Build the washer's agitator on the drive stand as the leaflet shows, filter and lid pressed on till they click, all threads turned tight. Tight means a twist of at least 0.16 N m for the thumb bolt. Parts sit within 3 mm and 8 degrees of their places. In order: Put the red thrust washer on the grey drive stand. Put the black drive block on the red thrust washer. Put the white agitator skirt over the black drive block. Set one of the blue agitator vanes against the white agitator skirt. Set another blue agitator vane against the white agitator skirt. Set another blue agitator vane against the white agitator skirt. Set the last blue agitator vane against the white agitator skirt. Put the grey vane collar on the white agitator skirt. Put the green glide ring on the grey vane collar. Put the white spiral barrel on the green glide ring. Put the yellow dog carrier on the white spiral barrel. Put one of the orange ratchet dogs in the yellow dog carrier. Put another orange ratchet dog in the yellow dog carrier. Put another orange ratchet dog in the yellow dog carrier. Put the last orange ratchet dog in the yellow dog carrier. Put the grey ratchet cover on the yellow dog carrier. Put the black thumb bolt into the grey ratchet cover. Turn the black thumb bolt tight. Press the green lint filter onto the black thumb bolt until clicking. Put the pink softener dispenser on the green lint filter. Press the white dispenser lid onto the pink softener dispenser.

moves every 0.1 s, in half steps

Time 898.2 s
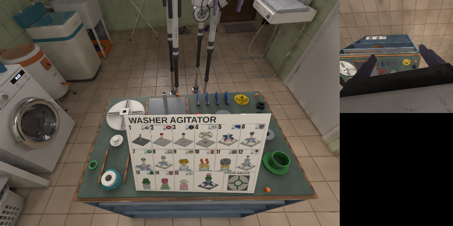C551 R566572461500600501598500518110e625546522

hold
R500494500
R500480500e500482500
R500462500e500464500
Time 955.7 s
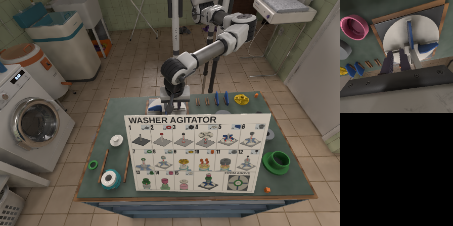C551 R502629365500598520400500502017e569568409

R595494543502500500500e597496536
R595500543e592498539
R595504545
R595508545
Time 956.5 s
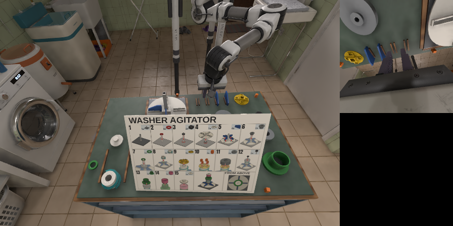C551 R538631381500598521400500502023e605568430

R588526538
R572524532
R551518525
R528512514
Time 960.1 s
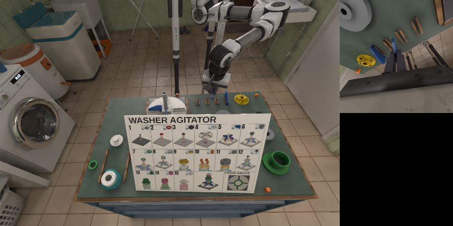C551 R547636391509598520408500539005e611569436

R456480498500564500500
R456480498500564500500
R454482499500562500500
R454482499500562500500
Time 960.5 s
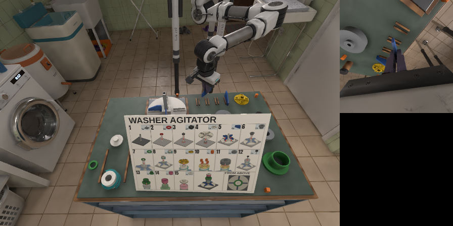C551 R538631391517598513439500579005e605566430

R452482497500562500500
R452482497500564500500
R452484497500564500500
R452484497500562502500
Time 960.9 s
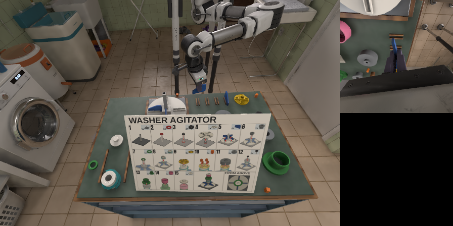C551 R528628390521598505479500598005e598564425

R452486497500562502500
R450488498500562500500
R450490498500564500500e468502479
R450492496500564500500e471506480
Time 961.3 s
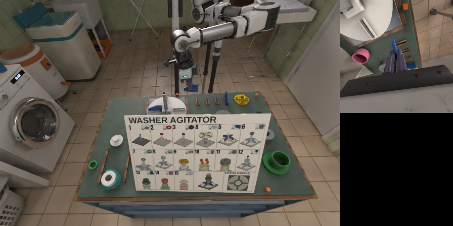C551 R518625390521598496524499597005e592563420

R450496498500564500500
R450500498500562500500
R450502498500562500500
R452506497500562500500
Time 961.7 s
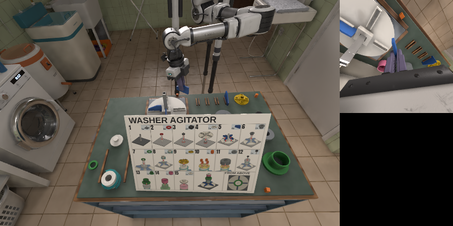C551 R509625389517598488559499581005e586564417

R451510500500564502500
R451512500500564502500
R452518499500564500500
R454524499500562500500
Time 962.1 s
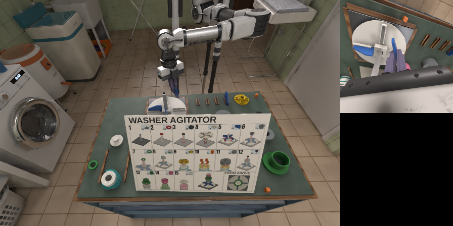C551 R498627389509598482591499542005e582566414

R457528500500560500500
R461528499500556500500
R469524499500544500500
R479518499500528500500
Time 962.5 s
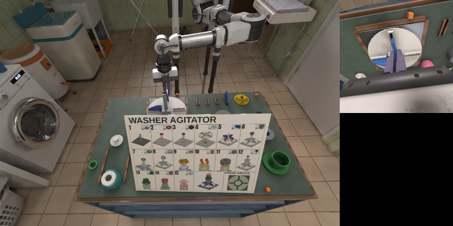C551 R490633389502598480600499504005e578569412

R490508500500514502500
hold
hold
hold
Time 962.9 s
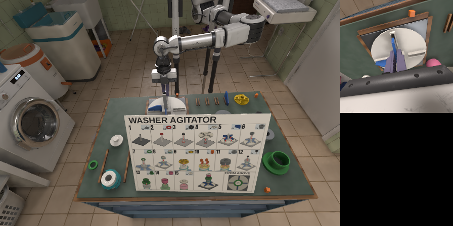C551 R489634389500598480600500498005e578570412

R500504500
R500508498
R500514498
R498518499498500499500
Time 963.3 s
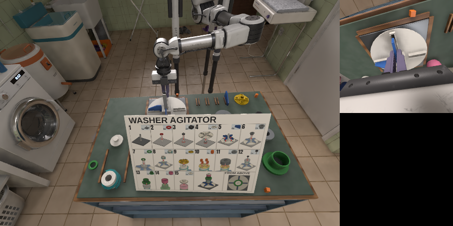C551 R488636389500598480600500498005e578571412

R498520499e495514497
R500520498
R501520498
R501518498
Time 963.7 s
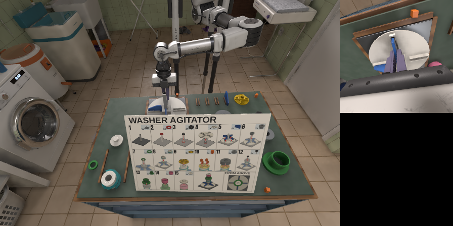C551 R488640388500598479600499498005e577574412

R500516500
R500510500
R500506500
hold
hold
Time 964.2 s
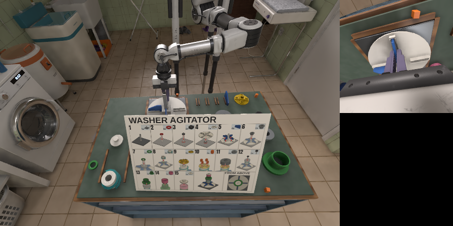C551 R488642388500598479600499498005e577575412

R500502500502500500512
hold
hold
hold
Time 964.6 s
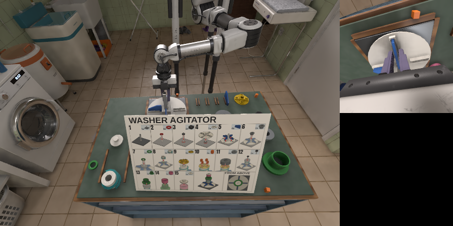C551 R488642388501598480600499498017e577575412

hold
hold
R500494502
R500484502
R503470505
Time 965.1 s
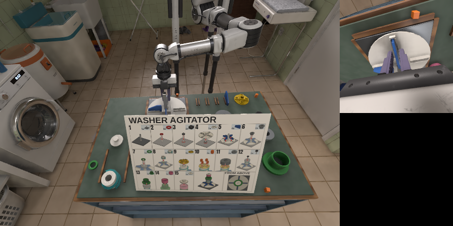C551 R488641388501598480600499498017e577574412

R507454511
R525448510504500501500
R551454506510500500500
R578468499515498501506
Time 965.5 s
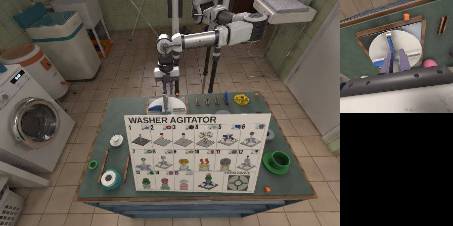C551 R494632390501599483600499498017e582569414

R594478498518500500500
R606488497518500500500e582510548
R611494498518500500500e576512551
R611500498518500500500e571512553
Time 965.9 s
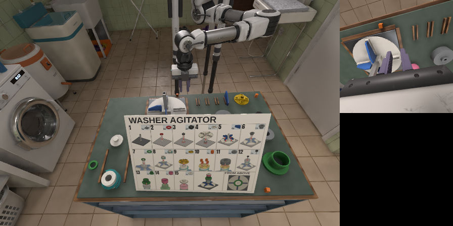C551 R514628390500600495600500498023e599570424

R610504496518500500500e565510554
R610506496518498500500e558510554
R610510496518498498500e552510551
R608514496518500498500e544514547
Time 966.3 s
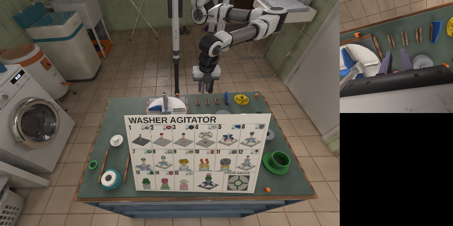C551 R536629389500600508600500499023e611573435

R608518496518500500500
R606522497518500500500
R602524498518500500500
R584524498516500498500
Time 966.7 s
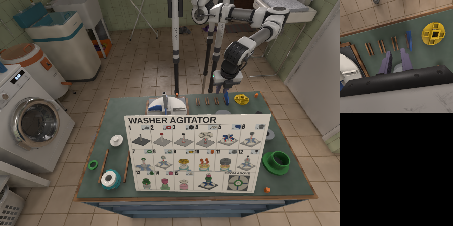C551 R555633388500598519600500499023e618576444

R559520498512500497500
R533512500506500499500
R515504501
hold
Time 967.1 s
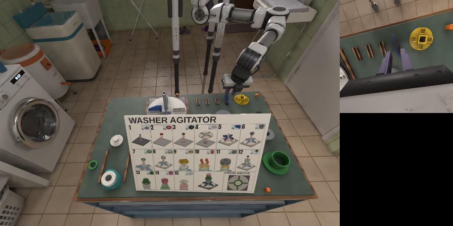C551 R566636388500597526600500499023e620577446

hold
hold
R498508500
R499518502
R500532508
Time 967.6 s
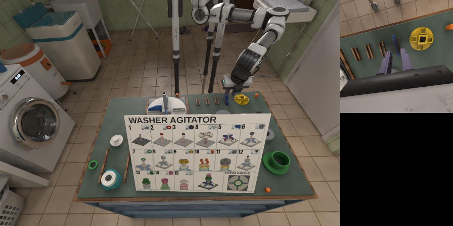C551 R566638389501597526600500499023e620578446

R500542510
R501542512
R498536511
R499524506
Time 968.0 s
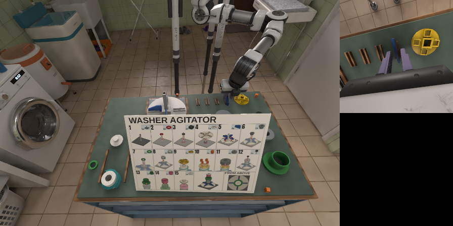C551 R566646391500597526600500499023e620582447

R500514502
R500506500
hold
hold
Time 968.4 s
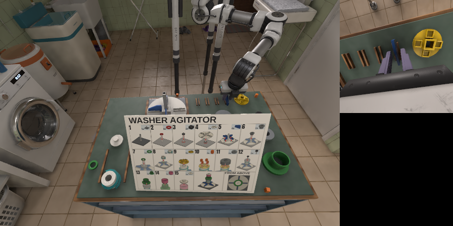C551 R566648391501597526600500499023e620582447

R500500500500500500477
hold
hold
hold
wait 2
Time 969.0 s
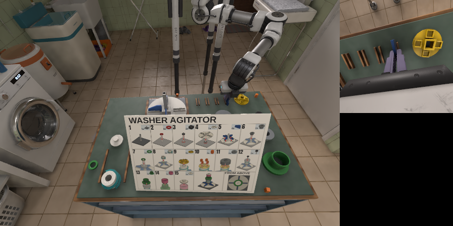C551 R566648391501597526600500499005e621582447

hold
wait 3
R500492500
R500482500
R496466499500498500500
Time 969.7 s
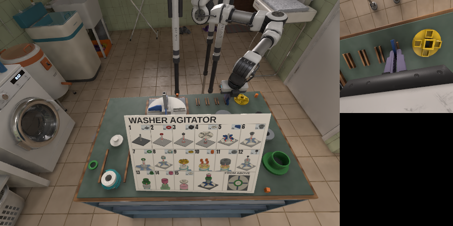C551 R566646391501597526600500499005e621582447

R491456498500494500500
R474452494500480500500
R454456491500466500500
R433464486500452500500
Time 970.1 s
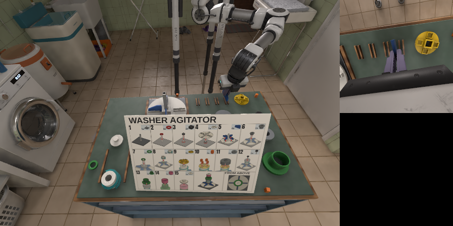C551 R561637390498597526599499512005e619578445

R417470481500442500500
R408478477500438500500
R406482476500438500500
R406486476498438500500
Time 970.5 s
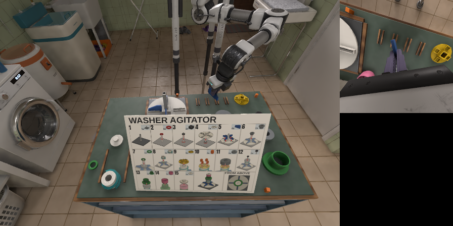C551 R544632386488597523586498551005e613575437

R404488476498436500500
R404492476498436500500
R405498474498436500500
R407504475498436500500
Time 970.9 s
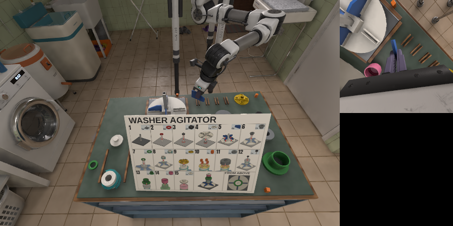C551 R526630381481597515560499580005e605573429

R409508475500436500500
R416510477500438500500
R425512479498444500500
R445512485498456500500
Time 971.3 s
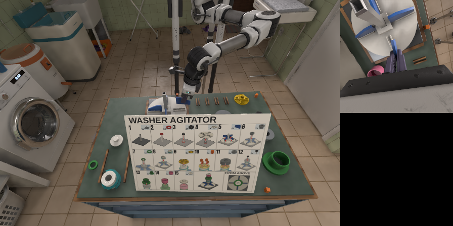C551 R507633376477597505515499599005e596571422

R464510488498470500500
R484504494
R494502499
R500500500500500502500
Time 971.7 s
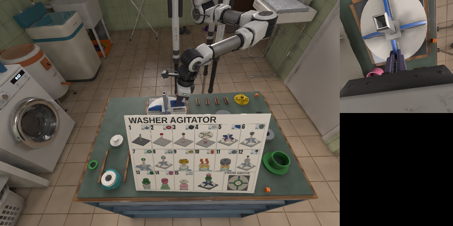C551 R502634374477597501502500600005e593571420

hold
hold
R500504500
R500508500
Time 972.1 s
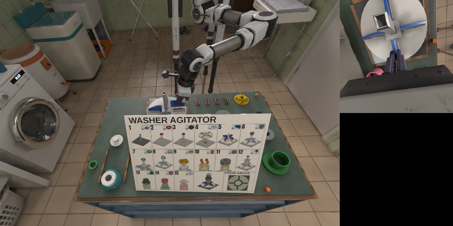C551 R502634374476597501502499600005e594571420

R500514500
R500516500
R500518500
R498518500
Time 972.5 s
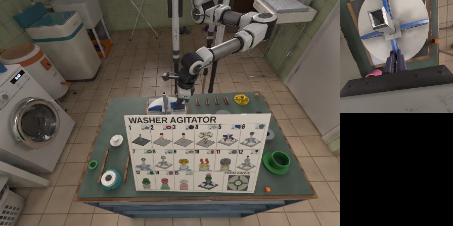C551 R502637374476597501502499600005e593573420

R498520500
R498520500
R500516500
R500510500
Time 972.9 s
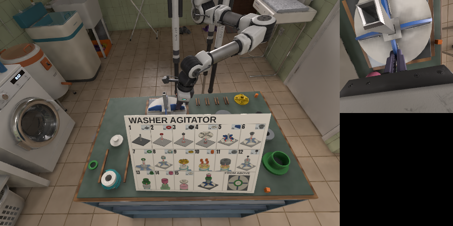C551 R502641374476597501502499600005e593575420

R500506500
R500502500
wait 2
R500502500500498500512
hold
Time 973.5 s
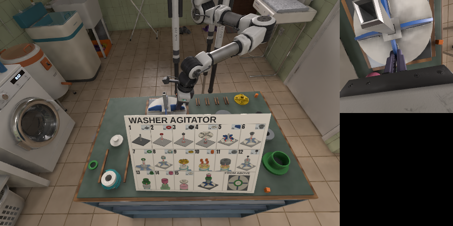C551 R502642374476597501502500600005e593575420

hold
hold
hold
hold
R502494500
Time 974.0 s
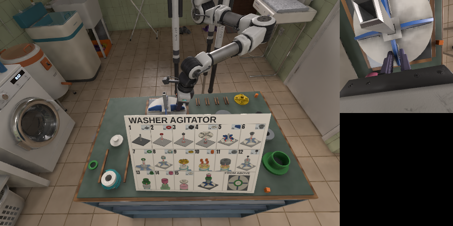C551 R502642374476597501501499600017e593575420

R504484499
R510470498
R519458495
R535460485499494506500
